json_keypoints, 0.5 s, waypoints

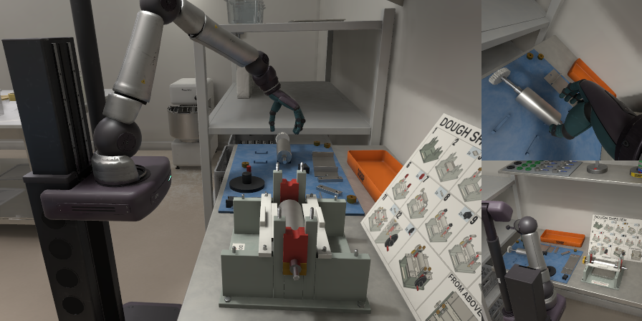R 489 340 123, -10 -2 -100, 99 13 -10, 62, tips 15 8 124, 21 85 126, 4 85 125, -12 86 122, -27 87 109. Base. Camera 450 -843 439, -9 94 -34, 100 8 -2
{"arm": {"points": [501.0, 342.8, 242.8, 449.1, 335.2, 127.5, 529.7, 345.6, 119.4], "thumb": [15.0, 8.3, 124.3], "index": [21.0, 84.9, 125.6], "middle": [4.0, 85.0, 125.1], "ring": [-12.3, 86.0, 121.8], "little": [-26.9, 87.4, 109.2]}, "base": [0.0, 0.0, 0.000]}

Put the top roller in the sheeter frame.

{"arm": {"points": [489.7, 379.1, 210.8, 448.6, 378.5, 90.9, 530.1, 378.8, 90.6], "thumb": [15.1, 8.6, 124.2], "index": [21.0, 85.1, 125.6], "middle": [4.0, 84.9, 125.0], "ring": [-12.2, 86.2, 121.9]}, "base": [-0.1, -0.1, 0.000]}
